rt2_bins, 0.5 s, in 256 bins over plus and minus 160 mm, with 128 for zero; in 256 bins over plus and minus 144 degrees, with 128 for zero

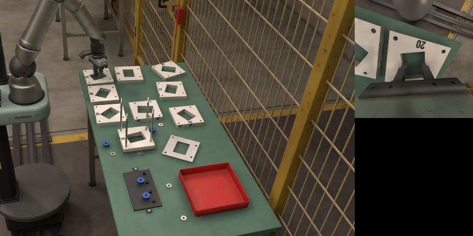R 400 130 16, 0 0 -100, -37 93 0, 37. Base. Camera 103 -1815 1281, 29 74 -61, 95 -30 10

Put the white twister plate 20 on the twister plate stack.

0 131 112 168 128 128 128 137 128 128 128
